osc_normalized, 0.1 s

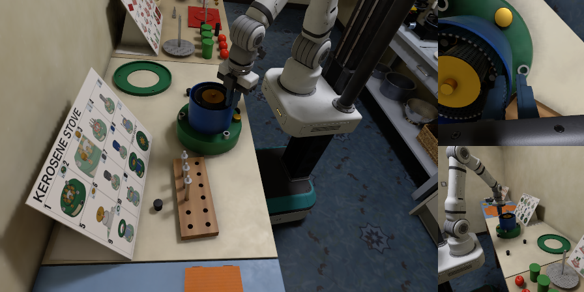R 418 213 183, 1 -1 -100, -59 80 -1, 11. Base. Camera 683 846 722, -25 -63 -73, -96 23 13

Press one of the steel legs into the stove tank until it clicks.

[0.061, 0.053, 0.053, 0.001, -0.001, 0.029, 0.68, 0.000, 0.000, 0.000]
